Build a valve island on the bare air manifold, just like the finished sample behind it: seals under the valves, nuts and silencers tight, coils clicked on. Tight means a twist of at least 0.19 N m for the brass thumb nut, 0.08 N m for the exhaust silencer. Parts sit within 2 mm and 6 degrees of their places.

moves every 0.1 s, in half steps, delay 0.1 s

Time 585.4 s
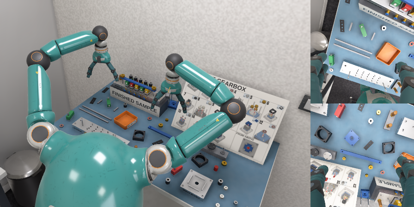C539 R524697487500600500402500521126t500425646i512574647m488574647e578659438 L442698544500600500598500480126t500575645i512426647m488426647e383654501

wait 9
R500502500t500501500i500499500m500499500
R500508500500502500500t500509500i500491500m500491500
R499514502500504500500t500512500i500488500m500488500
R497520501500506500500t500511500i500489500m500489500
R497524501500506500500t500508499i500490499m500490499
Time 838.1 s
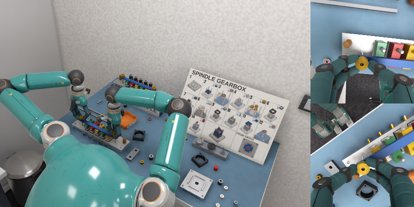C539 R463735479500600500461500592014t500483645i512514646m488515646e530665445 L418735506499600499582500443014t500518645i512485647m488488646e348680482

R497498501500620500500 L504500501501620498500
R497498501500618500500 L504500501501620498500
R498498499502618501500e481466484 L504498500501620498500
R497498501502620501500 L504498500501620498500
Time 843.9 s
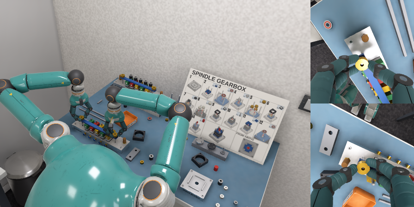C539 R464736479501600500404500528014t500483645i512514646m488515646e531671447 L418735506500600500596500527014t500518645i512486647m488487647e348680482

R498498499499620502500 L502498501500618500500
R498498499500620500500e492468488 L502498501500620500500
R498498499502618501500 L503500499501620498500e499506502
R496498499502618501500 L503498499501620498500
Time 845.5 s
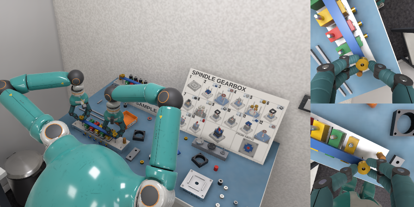C539 R463736479501600500600499494014t500484645i512515646m488516646e519650438 L418735507500600500413500451014t500519645i512487647m488487647e348681482

Rt500506498i500495499m500495499 Lt500493498i500507498m500505498
R501498498t500501500i500499500m500499500 L501498498t500499500i500501500m500501500
Rt500499500i500501500m500501500e510506502 Lt500501500i500499500m500499500
Rt500498500i500502500m500502500 Lt500502500i500498500m500498500
R501498498500480500500t500496499i500503499m500503499 L503500499500482500500t500503499i500497499m500496499
R501498498500436500500t500496500i500504500m500504500 L500500500500436500500t500505499i500492499m500492499
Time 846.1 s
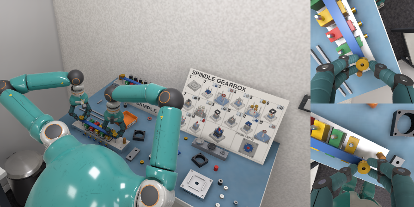C539 R463735479500600500600500496018t500482645i512518647m488518647e521651438 L418735506500600500414500450019t500521646i512485647m488485647e348681482

R502502501500398500500t500497500i500503500m500503500 L500500500497398501500t500504500i500493500m500492500
R502502501500384500500m500502500 L500500500497384501500t500501500i500495500m500495500
R502500501500382500500t500498500 L500500500500380500500t500499500
R501500498500380500500i500501500e517532516 L500500500500380500500
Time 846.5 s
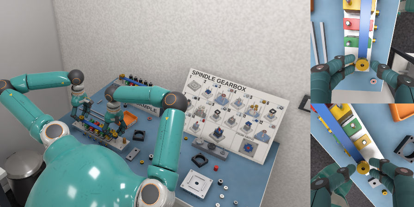C539 R463735479500600500576500564025t500479645i512521647m488521646e527659443 L418735506500600500470500405029t500524645i512478647m488478646e348681482

R501500498501380498500 L500500500500382500500
R500500500501382498500i500501500 L500500500500382500500
R502502501498380499500e512532513 L500502500498380499500e500504500
R502502501498382499500 L500500500498382499500
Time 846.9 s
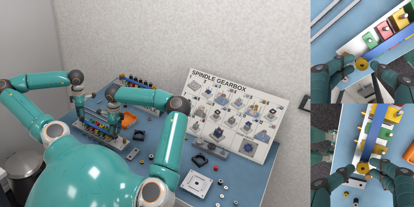C539 R463735479500600500509500600027t500477645i512521647m488522646e529664445 L418735506500600500545500411029t500524645i512478647m488478646e348680482

R500500500500382500500 L500498500500382500500
R500500500500380500500e507526509 L500500500499380502500
R502500501501380498500 L500500500499380502500
R500500500501380498500 L500500500500380500500e500502500
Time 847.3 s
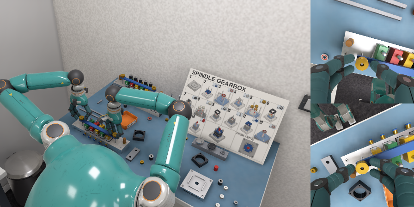C539 R463735479500600500429500570027t500477645i512522647m488522646e531671447 L418735506500600500598500478029t500524645i512478647m488478646e348680482

R500502500500382500500e503524508 L500500500500382500500
R500500500498382499500 L500500500498380499500
R500500500498382499500 L500500500498380499500
R499500502500382500500e499510504 L500500500500382500500
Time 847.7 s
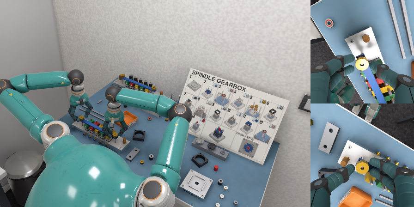C539 R463735479500600500401500489027t500477645i512522647m488522646e532676449 L418735506500600500578500562029t500524645i512478647m488478646e348680482

R499500502500380500500 L500500500499382502500
R500498500501382498500e504510501 L500500500497382501500
R500502500500382500500 L500500500498380499500e499506502
R499500502500380500500 L500500500500380500500
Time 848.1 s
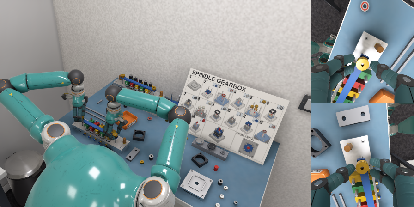C539 R463735479500600500445500417027t500477645i512522647m488522646e532679450 L418735506500600500502500600029t500524645i512478647m488478646e348680482

R500502500500382500500e500518506 L500500500500382500500
R500500500501380498500 L500500500499380502500
R500500500501380498500t500504500i500495500m500496500 L500500500497382501500t500496500i500505500m500504500
R498500499500382500500e499514504 L500500500498382499500
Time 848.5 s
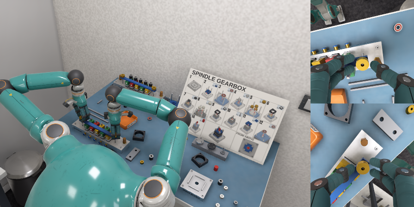C539 R463735479500600500541500409027t500477645i512522647m488521646e532684451 L418735506500600500417500556028t500523645i512478647m488478646e348680482

R498500499500400500500i500495500m500496500 L500500500500398500500t500496500i500505500m500504500
R497498501500444500500t500504500i500495500m500496500 L500500500500444500500t500496500i500505500m500504500
R499500502500500500500i500495500m500496500 L498500499500502500500t500501500i500505500m500504500
R501500503500562500500t500501501i500499500m500501500 L499500502500562500500t500501500i500505500m500504500
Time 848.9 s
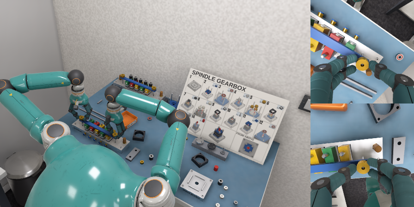C539 R463735479500600500583500445018t500482645i512517647m488518647e532686451 L418735506500600500400500503019t500520645i512484647m488483646e348680482

R501500503500602500500t500502499i500497499m500497499e501484496 L499500502500602500500i500506500m500504500
R500500500500616500500t500507497i500494497m500493497 L500500500500616500500t500498500i500502499m500501500
R500500500500620500500t500511495i500492496m500490496e502478494 L500500500503620499500t500493498i500505497m500502499
R500500500500620500500i500492497 L499500502503620499500t500488496i500509496m500505498
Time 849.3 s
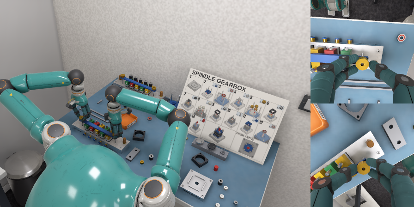C539 R463735480500600500524500403015t500483645i512515646m488517646e532682451 L418735506500600500428500569018t500521646i512485648m488485646e348680482

R500500500502620501500t500510496m500491497 L499500502500618500500t500488495i500511495m500507497e500506504
R500498500502620501500i500492497 L500500500500620500500t500489496i500512496
R498498499501620503500e500478494 L500500500502620501500m500507497
R498498499501620503500 L500500500503618499500
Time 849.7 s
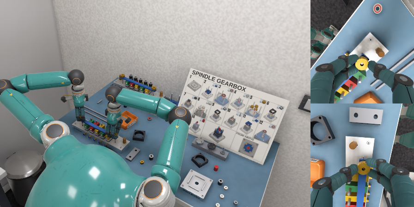C539 R464736479501600500440500420014t500484645i512514646m488516646e532678449 L418735507500600500508500600016t500518645i512485647m488486646e348681482

R500498500500618500500e497472492 L502500501500618500500
R498498499500618500500 L500500500500620500500
R498498499502620501500 L500500500501620498500
R498498499501618503500e497476492 L502500501503618499500
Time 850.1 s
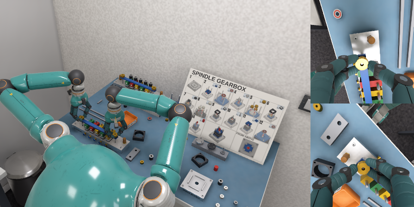C539 R464736479501600500400501496014t500483645i512514646m488516646e532673448 L418735506500600499582500557015t500518645i512485647m488486646e348680482

R497498501499620502500 L502500501503620499500
R497498501500620500500e491470490 L502500501501620498500
R498498499500618500500 L502500501500618500500
R498498499502620501500e490466487 L502498501500620500500
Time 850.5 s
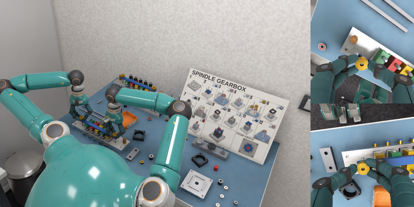C539 R463736479500600500425501566014t500483645i512514646m488516646e531669447 L418735506500600500599500484015t500518645i512485647m488486646e348680482

R497498501502618501500 L502500501501620498500
R497498501500620500500e486466486 L500500500501620498500e498506499
R497498501499618502500 L500498500501618498500
R497498501500620500500e483466484 L503498499501620498500
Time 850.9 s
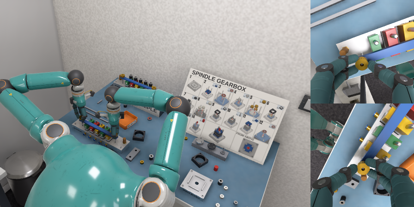C539 R463736479500600500516500599014t500483645i512514646m488516646e527661444 L418735506500600500540500408016t500518645i512485647m488486646e348681482

R498498499502618501500 L503500499500618500500
R498498499502620501500e479464483 L501500498500620500500
R500498500499620502500 L501500498500620500500
R497498501500618500500e471464480 L500498500501620498500
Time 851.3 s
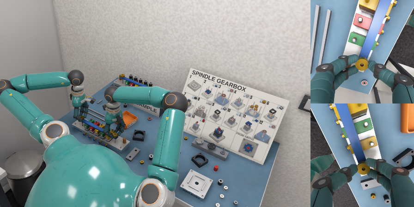C539 R463736479500600500580500559014t500484645i512514646m488516646e524655441 L418735506500600500464500407015t500518645i512485647m488486646e348681482

R498498499500600500500 L501498498501600498500
R498498499500554500500 L501500498500554500500
R498498499500516500500 L501500498500518500500
hold
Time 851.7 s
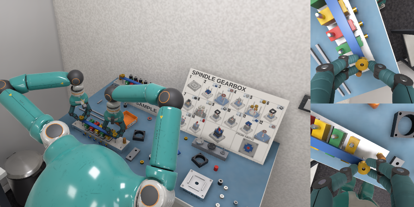C539 R463736479500600500600500496014t500484645i512514646m488516646e520650438 L418735506500600500414500450015t500518645i512485647m488486645e348681482

R499498497
Rt500506498i500495499m500494499 Lt500493498i500507497m500503499
Rt500501500i500499500m500499500 L503498499t500499500i500501500m500501500
R501498498t500499500i500501500m500501500 Lt500501500i500499500m500499500
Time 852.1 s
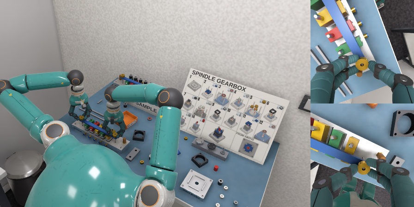C539 R463736479500600500600500494015t500484645i512515647m488517647e520650438 L418735507500600500413500451017t500519645i512485647m488486646e347681482

Rt500497500i500502500m500502500 Lt500502500i500497500m500497500
R501500498500480500500t500496499i500503499m500503499e514514508 L501500498500482500500t500503500i500496500m500496500
R501500498500436500500i500503499m500503499 L500500500500436500500
R503500499500398500500t500498500 L500500500499398502500i500497500m500497500
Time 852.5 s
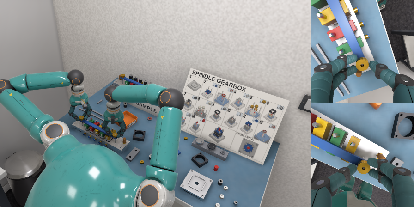C539 R463735479500600500599500516022t500480644i512518646m488520646e522653440 L418735506500600500425500434023t500523646i512481647m488482646e348681482

R502500501500384500500m500501500 L500500500497384501500i500496499m500497500e501502503
R500502500500382500500t500499501i500503501 L500500500500380500500m500497501
R500500500501382498500t500498501m500501501 L499500502500380500500
R503500499501380498500e514532514 L500500500500380500500i500499500
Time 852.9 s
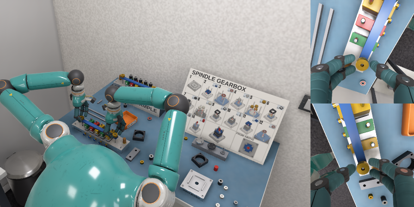C539 R463735479500600500561500580025t500479645i512520646m488521646e527659443 L418735506500600500492500400027t500523646i512478646m488480646e348681482

R501500498498382499500 L500500500498382499500m500499500
R500500500498382499500e510530513 L500500500498382499500
R500502500500380500500 L500500500499380502500e499504504
R502502501500380500500 L500500500499380502500
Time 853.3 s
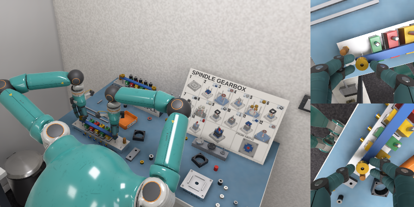C539 R463735479500600500466500594027t500477645i512521647m488522647e530668446 L418735506500600500579500439028t500523646i512478646m488478647e348681482

R502502501500382500500e507526509 L500500500500382500500
R502498501501382498500 L500500500500382500500
R500498500501380498500 L500500500500380500500
R500502500498380499500e503526508 L500502500498380499500
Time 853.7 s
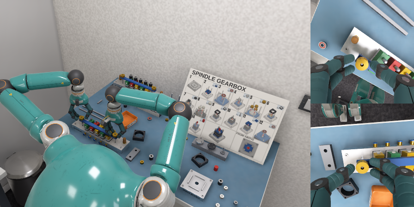C539 R463735479500600500406500533027t500477645i512521647m488522647e532674448 L418735506500600500598500522028t500523646i512478647m488478646e348680482

R499502502498380499500 L500500500498380499500
R500500500500380500500e500518506 L500500500498380499500
R500498500500382500500e499504502 L500500500499382502500
R502500501501382498500 L500500500499380502500
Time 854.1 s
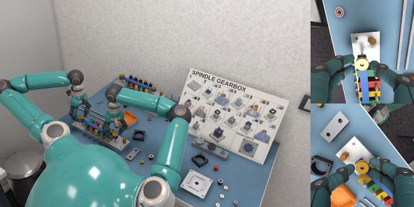C539 R463735479500600500414500448027t500477645i512521647m488522647e532677449 L418735506500600500545500590028t500523646i512478647m488478646e348680482

R499502502500380500500e500516504 L500500500500380500500
R497502501500380500500 L500500500498382499500
R500500500500380500500 L500500500498380499500
R500500500498382499500e500516504 L500500500499380502500
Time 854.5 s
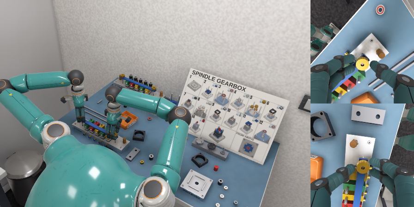C539 R463736479500600500475500403027t500477645i512521647m488522647e532680450 L418735506500600500469500595028t500523646i512478647m488478646e348680482

R500500500501380498500 L500500500499380502500
R498500499501380498500t500505500i500495500m500495500 L500500500500382500500t500494500i500505500m500505500e499504502
R498500499500380500500 L500500500498380499500
R499500502500400500500t500505500i500495500m500495500 L500498500498400499500t500494500i500505500m500505500
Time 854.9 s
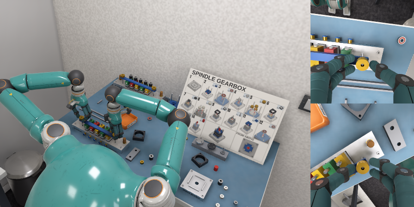C539 R463735479500600500560500420023t500480646i512520647m488520647e532684451 L418735506500600500407500536023t500521646i512480647m488480647e348680482

R500500500500446500500t500505500i500494500m500494500 L500500500500446500500t500500499i500505500m500505500
R500500500500500500500t500505500i500495500m500499500e498492499 L500500500500500500500i500505500m500505500
R499500502500560500500t500502499i500498499m500498499 L500500500500560500500i500505500m500505500
R501500503500600500500t500511495i500491496m500490496 L500500500500600500500i500505500m500499500
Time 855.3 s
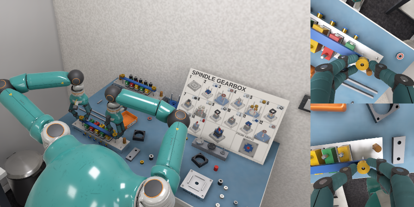C539 R463735479500600500572500430016t500483646i512515647m488518647e532685451 L418735507500600500402500521018t500521645i512485647m488486647e348680482

R502500501500614500500t500518491i500487494m500484494e501484496 L500500500502616501500t500491498i500506498m500505498
R500500500500614500500t500520490i500485493m500483493 L499500502503616499500t500482493i500513494m500512494
R500498500502616501500t500521489i500484493m500482492 L499500502501618498500t500475488i500519490m500519491
R500498500502616501500t500523488i500482492m500481491e502482494 L500500500500616500500
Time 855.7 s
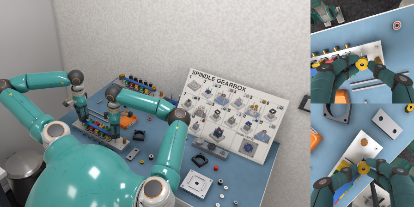C539 R463736480500600500495500400013t500485645i512514646m488515646e532682451 L418735507500600500452500588013t500517644i512487646m488487646e348680481

R501498498502614501500m500481492 L500498500502616501500t500477489i500520491m500518492
R501498498500616500500e500476494 L502498501502618501500e500506504
R500498500499614502500 L502498501500616500500
R498498499501614503500 L502498501501616498500
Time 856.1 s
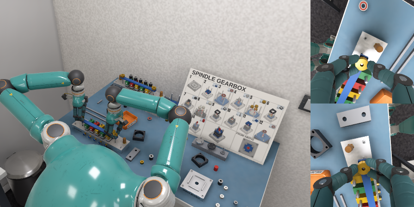C539 R464736479500600499421500439012t500485645i512514646m488515646e532678449 L418735507500600499536501593012t500517644i512487646m488488646e348680482

R498498499502614501500e497472492 L502500501501616498500
R498498499500616500500 L500498500503618499500
R498498499500616500500 L500498500503618499500
R498498499502616501500e495474491 L502498501502616501500e502506505
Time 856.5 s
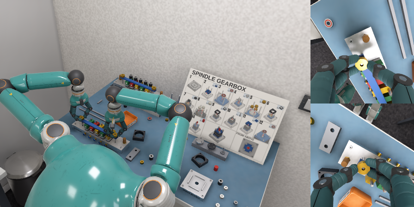C539 R464736479500600500402500519012t500485645i512514646m488515646e532673448 L418735506500600500594500533012t500517644i512487646m488487646e348680482

R497498501502616501500 L500498500500618500500
R497498501500616500500t500522489i500484493e491470490 L500498500501618498500
R497498501499616502500m500482493 L500500500501616498500
R497498501502596501500t500523488i500483493m500481492 L500498500501598498500
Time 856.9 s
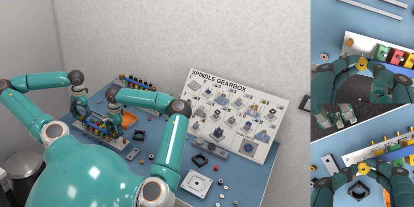C539 R463736478500600500451501587012t500485645i512514646m488515646e530667446 L418735506500600500586500449012t500516644i512487646m488487646e348680482

R499498502502554501500 L502498501500554500500
L502498501500516500500t500482492i500516493m500515494
Lt500484493i500515494m500514495
R499498502500500500500 Lt500481492i500517493m500516494
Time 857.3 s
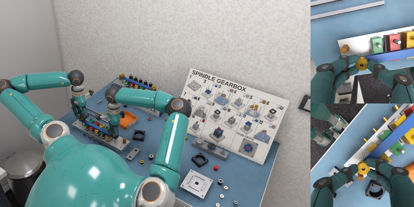C539 R463736478500600500473500596012t500485645i512514646m488515646e530666445 L418735506500600500571500430012t500517644i512487646m488487646e348680482

R499498502500514500500e495490496 L502500501500514500500t500478489i500520491m500519492
R499498502500548500500 L502500501500550500500
R499498502500576500500 L501498498501580498500t500477489i500519491
R497498501500588500500e487474490 L501498498501592498500
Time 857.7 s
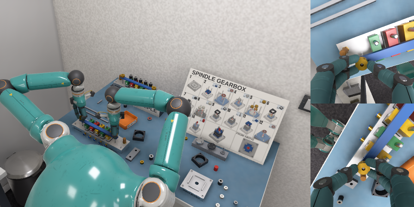C539 R463736479500600500504500600012t500485645i512513646m488515646e529663444 L418735506500600500545500410012t500517644i512487646m488488646e348681482

R497498501500590500500 L500500500500594500500
R499498502500592500500 L500500500500594500500e501506503
R499498502502592501500e486472486 L501498498500594500500
R499498502502590501500 L501498498500594500500
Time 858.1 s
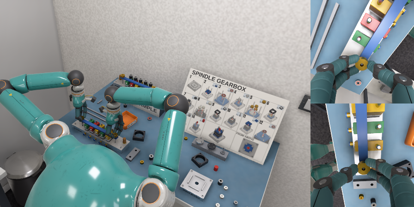C539 R463736479500600500558500581012t500485645i512513646m488516646e526659443 L418735506500600500486500401012t500517645i512487646m488488646e348681482

R499498502500578500500 L501500498500582500500
R500498500499544502500 L501498498500544500500
hold
R501498498500504500500
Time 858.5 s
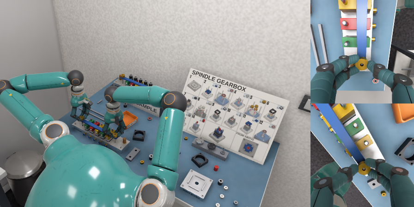C539 R463736479500600500587500549013t500485645i512513646m488517647e524655441 L418735506500600500444500417012t500517645i512487646m488488646e347681482

Ri500485493m500478490 L501498498498502499500
hold
hold
L501498498500510500500
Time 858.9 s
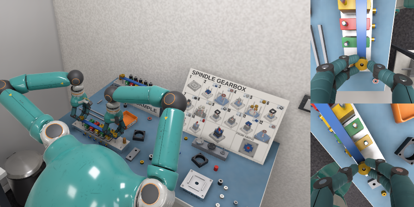C539 R463736479500600500587500549013t500485645i512513646m488517647e524655441 L418735506500600500444500417012t500517645i512487646m488488646e347681482

L501498498500536500500
L501498498500548500500
L501498498500530500500
L501498498500510500500
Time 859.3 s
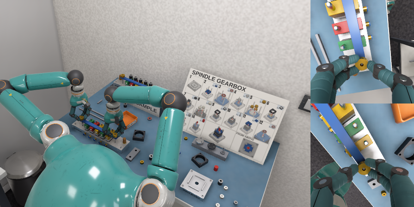C539 R463736479500600500587500549013t500485645i512513646m488517647e524655441 L418735506500600500426500433012t500517645i512486646m488488646e347681482

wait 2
Rt500514494i500491496m500486495 Lt500486494i500512495m500511495
Rt500502499i500498499m500498499 Lt500498499i500502499m500502499
Rt500499500i500501500m500501500 Lt500501500i500499500m500499500
Rt500498500i500502500m500502500 Lt500502500i500498500m500498500
Rt500497500i500504500m500503500 Lt500503500i500497500m500497500
